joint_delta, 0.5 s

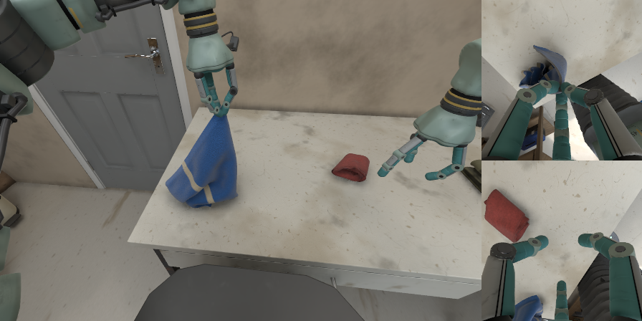R joints 113 56 -103 93 -117 118 9, 497 -360 947, 0 0 -100, -98 20 0, 81, tips 0 -30 146, 31 18 146, -70 40 147. L joints 119 23 -99 75 -95 115 -73, 531 98 1053, -5 -16 -99, 4 -99 16, 0, tips 0 5 148, 9 -7 148, -5 -3 148. Torso joints 240. Base. Head 6 42. Camera 110 7 1282, 74 8 -67, 10 -99 0

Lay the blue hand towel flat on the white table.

R511497499494499514490501t500500500i500500500m500500500 L510496499487500514486546t500470478i463523466m536521465 T551 B500500500
